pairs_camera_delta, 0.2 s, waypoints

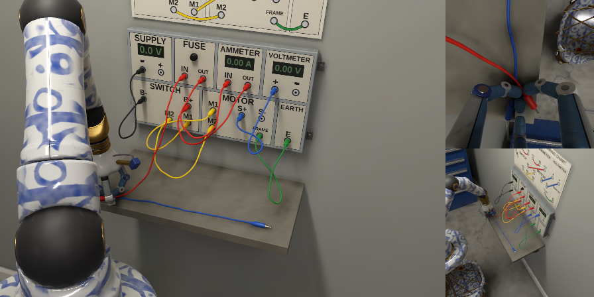R -283 126 1085, 9 85 52, -72 42 -55, 8, tips 0 -5 132, 13 8 133, -13 8 132. Base. Camera 1456, 5 -88 -47

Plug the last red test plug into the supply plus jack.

position x=+0 y=+2 z=-1 rotation rx=+0.0 ry=-0.1 rz=+0.2 grip=-8 thumb thumb_x=+0 thumb_y=+5 thumb_z=-3 index index_x=-7 index_y=-4 index_z=-4 middle middle_x=+5 middle_y=-4 middle_z=-3 | base forward=+0 left=+0 turn_left=+0.0
